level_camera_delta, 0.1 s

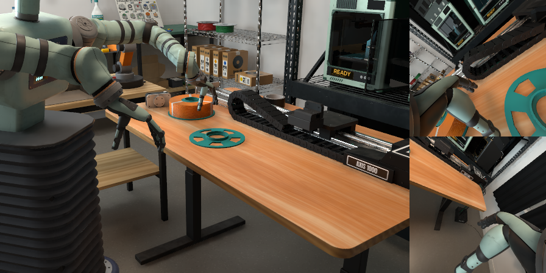R -146 340 871, -1 100 0, 100 1 -5, 81, tips 13 -11 103, 17 87 105, 3 90 105. L 10 441 1548, 4 100 -1, -62 1 -78, 81, tips 12 11 103, 18 -89 104, 3 -89 105. Base. Camera 1273, 0 34 94, 100 0 0

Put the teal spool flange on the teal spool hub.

R500500500t501500500i501502500m500500500 L515508455501504501500t500499500i500500500m500501500 B500500500
